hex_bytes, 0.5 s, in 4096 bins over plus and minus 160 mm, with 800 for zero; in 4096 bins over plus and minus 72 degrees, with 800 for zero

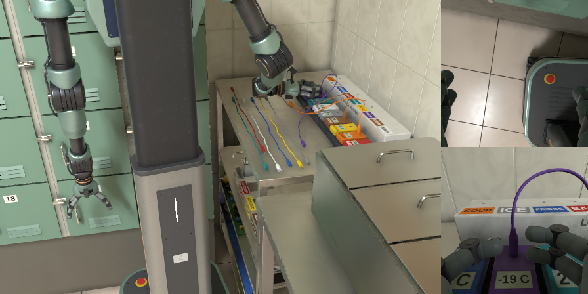R 367 682 1673, 98 9 17, 17 -3 -98, 21, tips 0 -20 129, 12 18 131, -12 19 130. L -523 1033 1379, -8 99 13, 95 3 30, 126, tips 0 75 145, 12 -74 147, -12 -74 147. Base. Camera 1641, -1 49 87, 100 3 0

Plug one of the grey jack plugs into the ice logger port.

9D47FA5A76AA61DB2FD4B800800800800800800800800800800800800800800800000800800800800800800800800800800800800
